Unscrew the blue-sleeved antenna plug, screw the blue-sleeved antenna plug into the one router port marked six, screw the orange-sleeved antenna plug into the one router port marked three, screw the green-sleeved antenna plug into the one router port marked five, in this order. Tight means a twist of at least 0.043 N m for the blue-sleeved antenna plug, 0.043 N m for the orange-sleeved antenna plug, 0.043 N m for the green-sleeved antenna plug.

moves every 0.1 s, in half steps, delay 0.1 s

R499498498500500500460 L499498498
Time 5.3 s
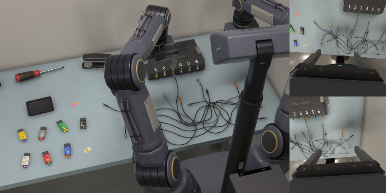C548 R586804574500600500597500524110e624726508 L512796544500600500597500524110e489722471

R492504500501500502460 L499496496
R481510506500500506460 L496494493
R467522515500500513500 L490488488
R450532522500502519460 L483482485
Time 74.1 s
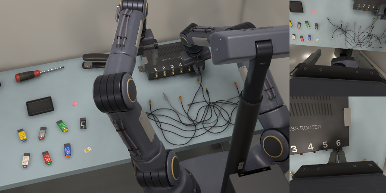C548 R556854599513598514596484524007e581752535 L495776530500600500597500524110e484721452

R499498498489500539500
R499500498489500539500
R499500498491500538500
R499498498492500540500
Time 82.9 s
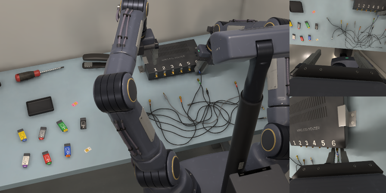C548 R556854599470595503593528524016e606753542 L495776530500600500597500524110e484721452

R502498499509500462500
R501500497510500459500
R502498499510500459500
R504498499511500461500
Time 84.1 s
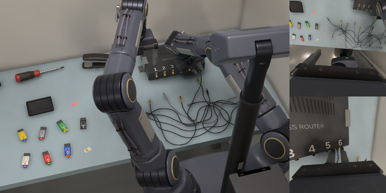C548 R557854600550583523581445520016e560761529 L495776530500600500597500524110e484721452

hold
R503498497497500511500
R501500497493500530500
R501500497489500539500
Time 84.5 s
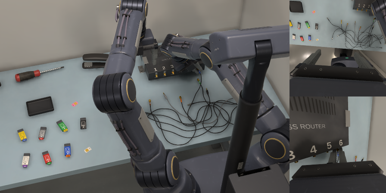C548 R557854600546586522584450521007e563760530 L495776530500600500597500524110e484721452

R501500497489500539500
R501500497491500538500
R499500498491500538500
R499498498489500539500
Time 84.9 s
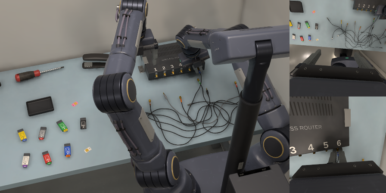C548 R556854600520597516594477524007e577753534 L495776530500600500597500524110e484721452

R499498498490500541500
R501498497491500538500
R501498497491500538500
R501498497489500539500
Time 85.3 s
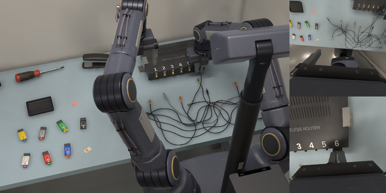C548 R556854600491599509597507525007e594751538 L495776530500600500597500524110e484721452

R499498498489500539500
R499498498491500537500
R501498497492500534500
R501498497495500523500
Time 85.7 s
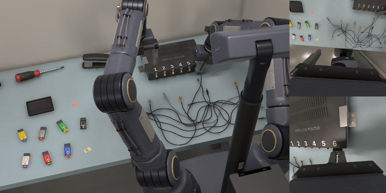C548 R556854599464593502591535523007e609754543 L495776530500600500597500524110e484721452

hold
hold
hold
R501498497500500500510
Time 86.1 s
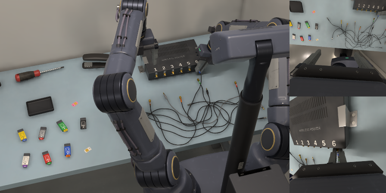C548 R556854599460592501590538523007e612755543 L495776530500600500597500524110e484721452

R501498497501500496509
R501498497503500484500
R503500497508500472500
R503500497510500465500
R501498497509500462500
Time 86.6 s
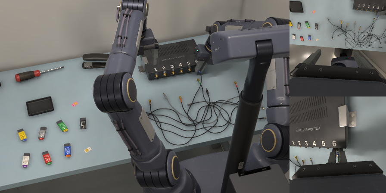C548 R556854599473596504594525524016e602752541 L495776530500600500597500524110e484721452

R502498499509500462500
R502498499510500459500
R502498499512500458500
R502498499512500458500
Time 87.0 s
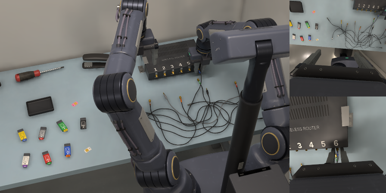C548 R557854600501599511597497524016e586751536 L495776530500600500597500524110e484721452

R502498499511500461500
R502498499511500461500
R503498497511500461500
R503498497510500459500
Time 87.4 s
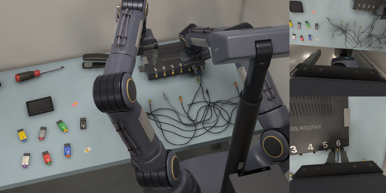C548 R557854600528594518592468523016e570755532 L495776530500600500597500524110e484721452

R504498499510500459500
R502500499509500463484
R501500497507500475500
hold
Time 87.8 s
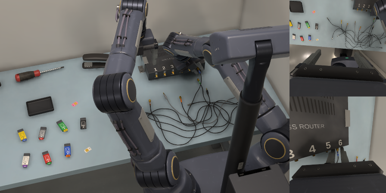C548 R557854600552582524580443520016e558763529 L495776530500600500597500524110e484721452

R504498499497500511500
R501500497493500530500
R499500498489500539500
R499500498490500541500
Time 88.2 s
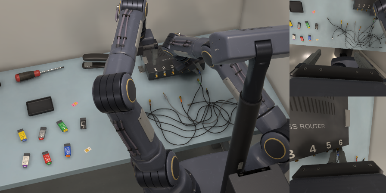C548 R557854600544587522585452522007e565757531 L495776530500600500597500524110e484721452

R499500498490500541500
R499500498489500539500
R499500498489500539500
R499498498491500538500
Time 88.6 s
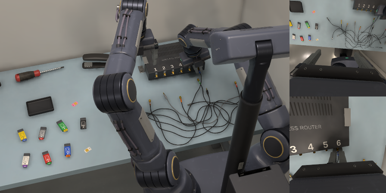C548 R556854599516598514595481524007e581752535 L495776530500600500597500524110e484721452

R499498498491500538500
R499500498489500539500
R499500498489500539500
R499498498491500538500
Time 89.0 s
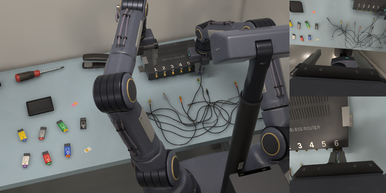C548 R556854599487599507596511524007e597751540 L495776530500600500597500524110e484721452

R499498498491500538500
R499498498490500535500
R501498497495500523500
hold
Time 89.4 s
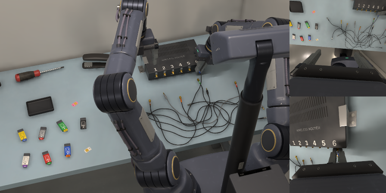C548 R556854599461592501590538523007e612755543 L495776530500600500597500524110e484721452

R502498499
hold
R502498499500500500510
R502498499499500498509
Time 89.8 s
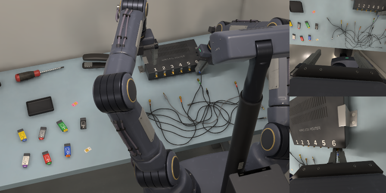C548 R556854599460592501589539523007e612755543 L495776530500600500597500524110e484721452

R502498499501500496500
R502500499505500484500
R501500497508500472500
R499498496510500465500
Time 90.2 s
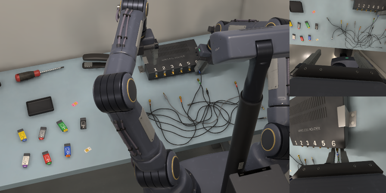C548 R556854600467594502592532523016e606753542 L495776530500600500597500524110e484721452

R501498497509500462500
R502498499510500459500
R502498499510500459500
R501498497510500459500e425504482
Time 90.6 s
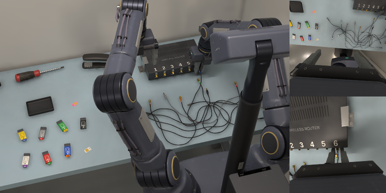C548 R556854600494599509597504525016e590751538 L495776530500600500597500524110e484721452

R504498499511500461500
R504500499511500461500
R504500499511500461500
R501498497511500461500
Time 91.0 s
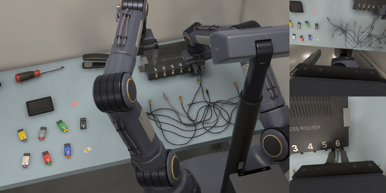C548 R557854599522596516594475524016e575753534 L495776530500600500597500524110e484721452

R501498497510500459500
R502498499510500459500
R504498499509500463484
R504498499507500475500
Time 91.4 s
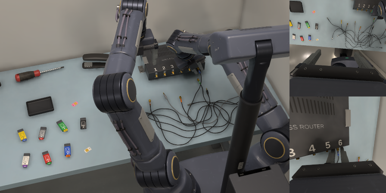C548 R557854600548585523583448521016e561761530 L495776530500600500597500524110e484721452

hold
R504500499497500511500
R501500497493500530500
R499500498491500538500
